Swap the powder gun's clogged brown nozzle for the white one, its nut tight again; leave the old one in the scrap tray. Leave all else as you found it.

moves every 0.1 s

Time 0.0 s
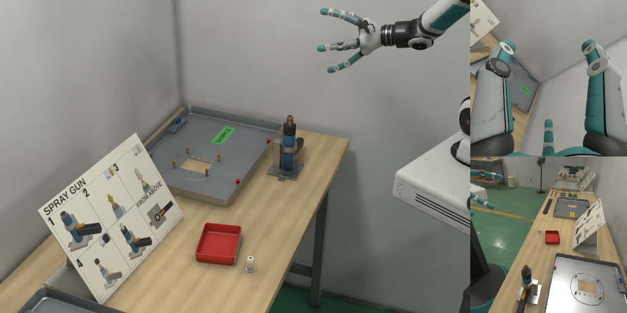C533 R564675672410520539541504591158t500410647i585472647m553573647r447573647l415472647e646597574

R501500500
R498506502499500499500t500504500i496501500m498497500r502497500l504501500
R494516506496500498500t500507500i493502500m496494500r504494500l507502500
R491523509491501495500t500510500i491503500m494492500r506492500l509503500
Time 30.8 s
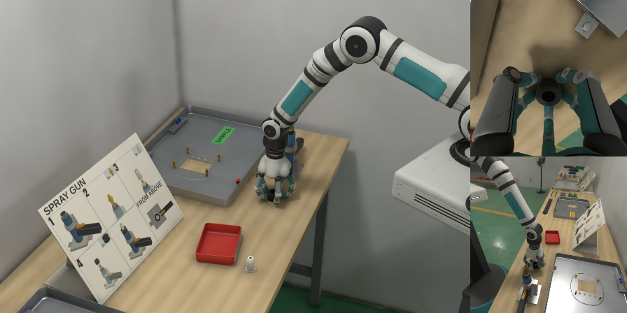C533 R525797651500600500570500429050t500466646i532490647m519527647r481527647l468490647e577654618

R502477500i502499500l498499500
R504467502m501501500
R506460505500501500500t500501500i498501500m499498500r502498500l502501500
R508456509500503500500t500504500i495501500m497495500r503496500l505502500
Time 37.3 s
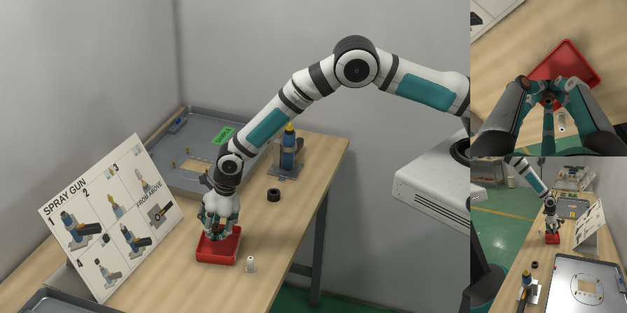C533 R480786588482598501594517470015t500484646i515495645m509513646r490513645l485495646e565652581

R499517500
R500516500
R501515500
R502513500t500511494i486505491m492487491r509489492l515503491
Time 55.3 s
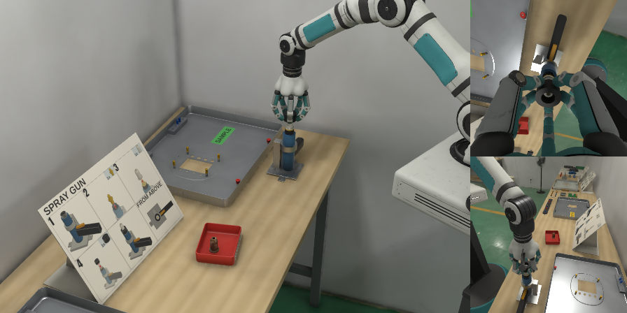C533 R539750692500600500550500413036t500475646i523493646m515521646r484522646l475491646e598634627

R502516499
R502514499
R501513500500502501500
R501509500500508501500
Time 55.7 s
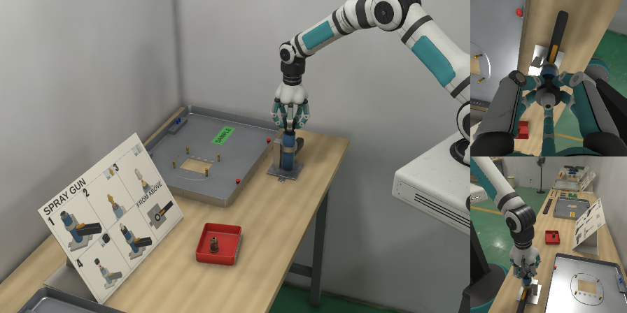C533 R539756692500600500547500412036t500475646i524493646m515521646r484522646l475491646e597637629

R501505500501515500500
R502503499500518500500i485504493l519509490
R502503499500518500500i484504492m489484490r511482490l520509489
R502503500500518500500i485504493m490486491r510483490l519509490
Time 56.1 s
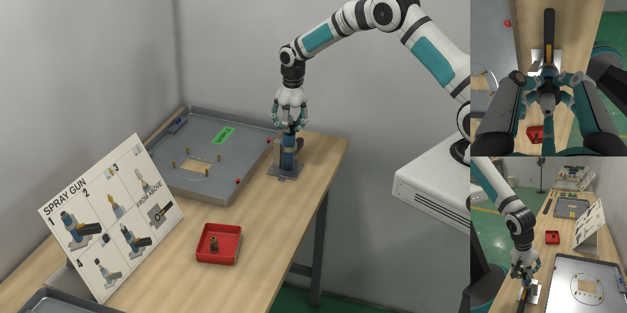C533 R539758692500600500522500403036t500475646i523492646m515521646r484522646l475492646e596638629

R501502500500516500500t500514493i483505491m488484489r512481489l521509488
R501500500500510500500t500516492i480506490m486482488r513479487l524510486
Rt500518490i478507487m484480485r514477485l526510484
Rt499513494i485505492m488486491r509483490l519508490
hold
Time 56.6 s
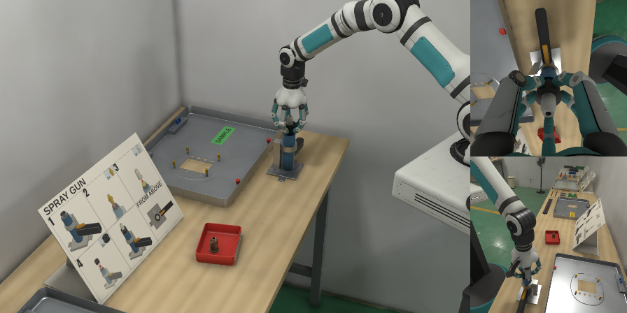C533 R539759692500600500510500401035t500475646i523492646m515521646r485522646l475492646e596638629

R502500500500504500500t499514493i483505491m487484489r510481489l521508488
R501500500500522500500t499513494i484505492m488485490r510482490l519508489
R501500500500542500500t499515492i482506490m486483488r511479488l522509487
R501500499500550500500t499517491i479507488m484481486r513477486l525510485
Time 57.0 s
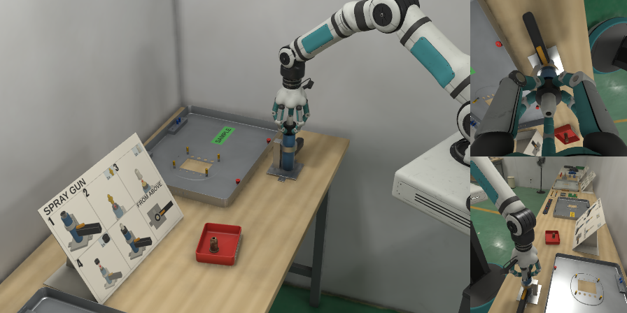C533 R539759692500600500478500403036t500475646i524492646m516521646r485522646l475492646e596638629

R501500499500552500500t499519490i476508486m483478484r515475484l527510483
R501500499500553501500
R501500500500552501500m482478484
R501500500500552500500m482479484
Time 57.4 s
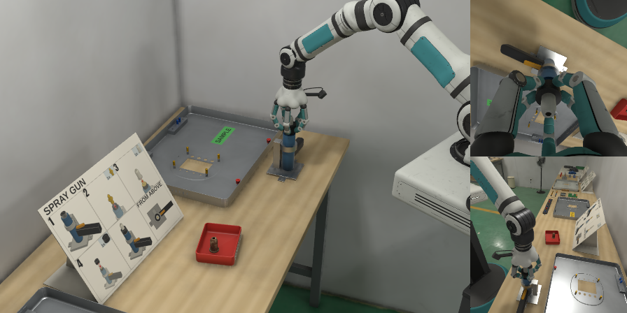C533 R539759691500600500415500448035t500475646i523492646m515520646r485522646l475492646e596638629

R501500500500552500500
R501500500500552500500
R501500500499552501500
R501500500500552501500
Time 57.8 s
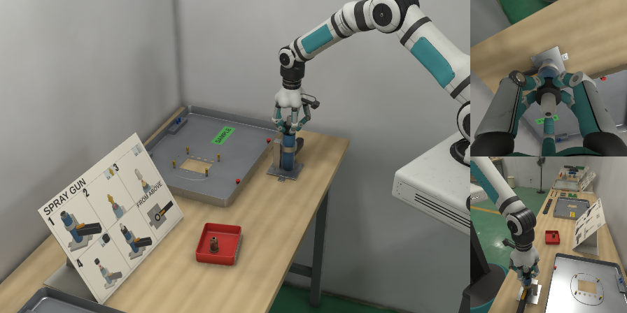C533 R539759691500600500401500515035t500475646i523492646m515521646r485522646l475492646e596638629

R501500500500552500500
R501500501500552500500
R502500501500552501500
R502500500500552501500
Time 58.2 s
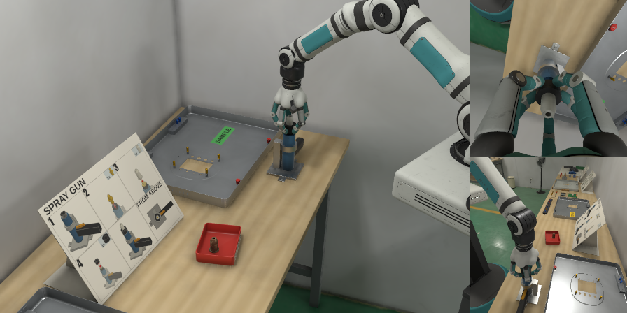C533 R539759691500600500450500587035t500475646i523492646m515521646r485522646l475492646e596638629

R502500500500552500500r514475484l527510483
R502500500500552500500
R502500500500552501500
R502500500500552501500
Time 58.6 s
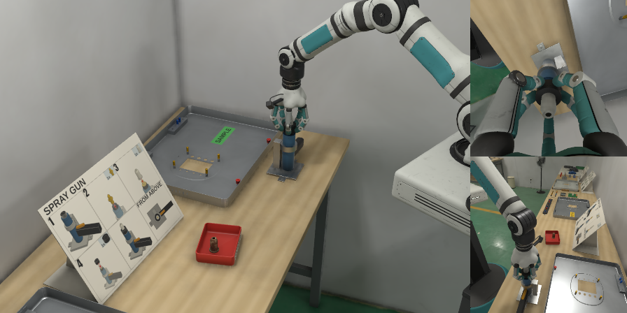C533 R538759691500600500527500596035t500475646i523492646m515521646r485522646l475492646e596638629

R502500500500552500500
R503500500500552500500
R503500500500552501500
R503500500500552501500t500516492i481507490m486483488r512479488l522509487
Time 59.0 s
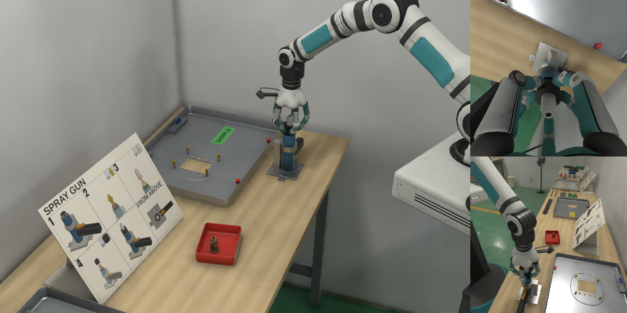C533 R538759692500600500588500548035t500475646i523492646m515521646r485522646l475492646e596638629

R502500499499552500500t500506497i492503496m494493496r504491496l509503496
R502500499499552500500t500499500i500500501m500500501r500500501l500500501
R502500499500552500500i501500500m500501500r500501500l499500500
R502500499500550500500m500501500
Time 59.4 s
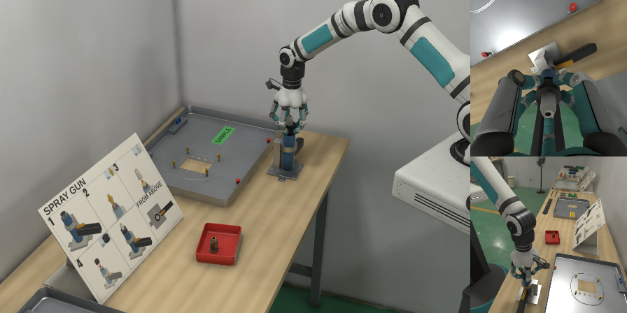C533 R539759692500600500596500471039t500473646i525491647m517521646r484523647l474491647e596638629

R502500499500520500500t500500499i500500499m500501499r499500499l500500499
R502500499500478500500t500498499i502500499m501502499r498501499l498499499
R501499499500454500500t500493500i507498500m503506500r495505500l494498500
R501498500500448500500t500492500i508498500m504505501l493498500
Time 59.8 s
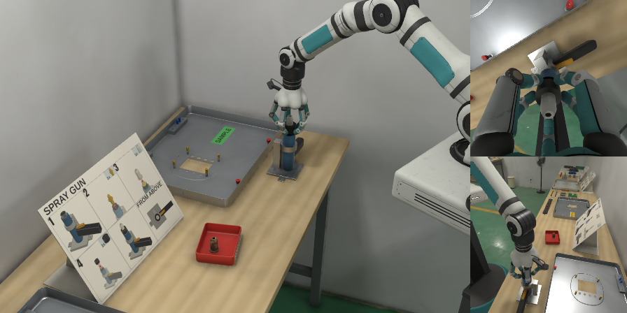C533 R539759691500600500599500485044t500470646i528491646m518524646r482525646l471490646e596639629

R501498500501448500500t500494501r497503501l495499501
R502499500500448500500t500498500i502499500
R501499500500448500500
R501499500500449501500t500501500m500501500
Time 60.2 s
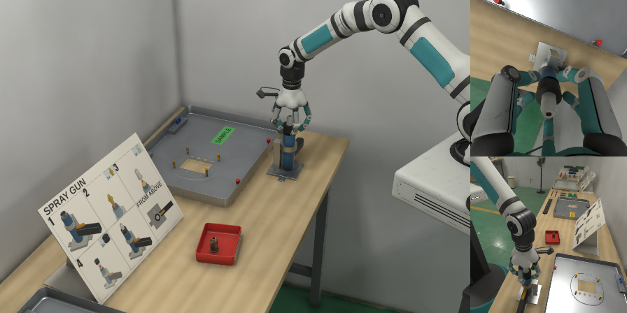C533 R539759691500600500580500560053t500465646i533489646m520527647r479528646l466489647e596639629

R501498499500449500500
R502498500500448500500
R501499500500448500500
R502499500500448500500
